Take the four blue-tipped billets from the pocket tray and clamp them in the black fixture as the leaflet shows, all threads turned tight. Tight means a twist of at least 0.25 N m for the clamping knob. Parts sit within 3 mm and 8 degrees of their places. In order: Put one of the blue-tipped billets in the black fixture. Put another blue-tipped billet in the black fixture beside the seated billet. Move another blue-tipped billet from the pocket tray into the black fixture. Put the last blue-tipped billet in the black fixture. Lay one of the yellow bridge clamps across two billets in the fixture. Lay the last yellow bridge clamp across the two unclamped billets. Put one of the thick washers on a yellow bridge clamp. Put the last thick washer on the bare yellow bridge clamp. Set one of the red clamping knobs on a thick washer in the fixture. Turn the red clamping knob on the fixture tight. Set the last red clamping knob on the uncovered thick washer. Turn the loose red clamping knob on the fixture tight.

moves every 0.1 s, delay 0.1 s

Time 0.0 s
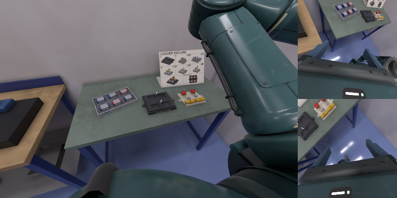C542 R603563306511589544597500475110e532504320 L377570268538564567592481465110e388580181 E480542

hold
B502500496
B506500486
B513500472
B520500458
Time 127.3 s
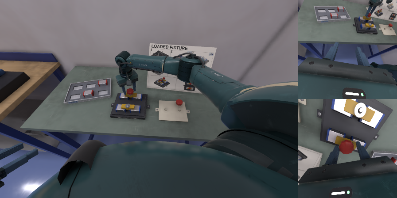C550 R474624368503600500422502438053e539558336 L401595278523556579596500472054e404580162 E474550

R500500500
hold
R500500500500501500477
hold
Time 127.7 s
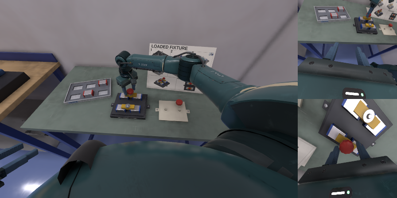C550 R474624368503600500430502428053e539558336 L401595278523556579596500472054e404580162 E474550

hold
hold
hold
hold
R499500499500522500500e500505498
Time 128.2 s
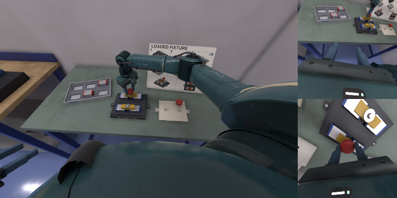C550 R474624368503600500430502429042e539558336 L401595278523556579596500472054e404580162 E474550

R499500499500544500500
R499500499500555500500
R499500499500556500500
R499500499500556500500
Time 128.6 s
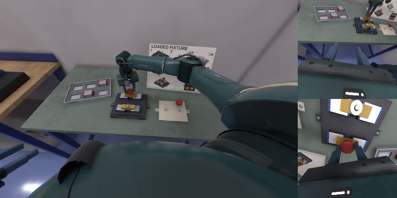C550 R474624368503600500402503480042e539561335 L401595278523556579596500472054e404580162 E474550

R499500499500556501500
R498500499500557501500
R498500499499557501500
R498500499499556501500
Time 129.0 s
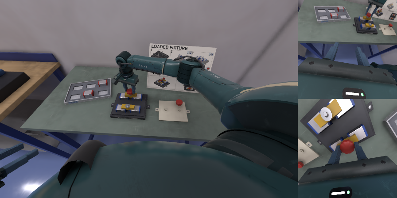C550 R474625368504600500417503556042e538562335 L401595278523556579596500472054e404580162 E474550

R498500499500554501500
R498500499500543500500e499507497
R498500499500532501500
R498500499500529501500
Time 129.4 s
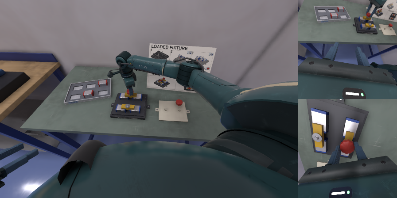C550 R474624368504600500471501596042e538564334 L401595278523556579596500472054e404580162 E474550

R498500499500531501500
R498500500500533501500
R498500500500533501500
R498500500500533501500
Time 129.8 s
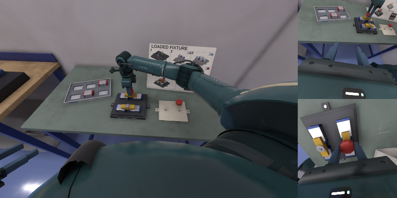C550 R474624368503600500515499599042e538566334 L401595278523556579596500472054e404580162 E474550

R498500500500534500500
R498500500500534501500
R498500500500534501500
R498500500500534501500
